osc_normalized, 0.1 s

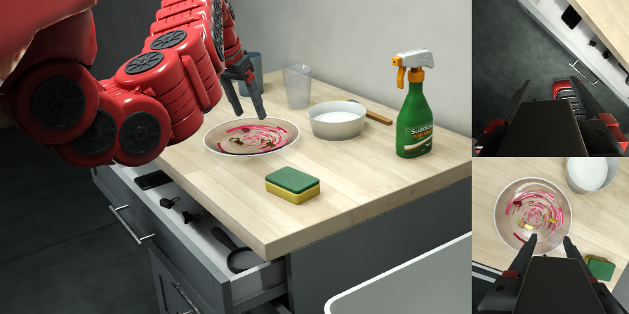R 752 -224 245, 24 -18 -95, -42 -90 6, 55. L 683 202 267, 0 0 -100, 0 -100 0, 80. Camera -449 -574 730, 86 28 -43, 27 -96 -10

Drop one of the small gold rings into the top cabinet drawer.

[0.040, 0.061, -0.051, -0.025, -0.059, -0.085, -0.37, 0.000, -0.001, 0.000, 0.000, 0.000, 0.000, -1.00]
